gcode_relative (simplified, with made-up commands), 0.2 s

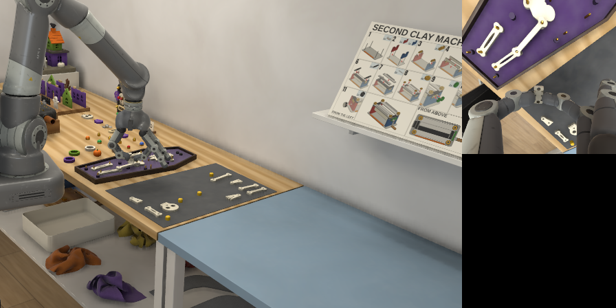R 426 65 83, -1 -1 -100, 87 -50 0, 10, tips 0 -19 158, 30 117 164, 0 15 160, -30 111 168. Base. Camera -276 -1666 786, 50 80 -34, 86 -51 7

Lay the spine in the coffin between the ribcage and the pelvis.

G91 G1 X32.7 Y41.9 Z0.1 A-0.2 B0.0 C-13.7 S0.0
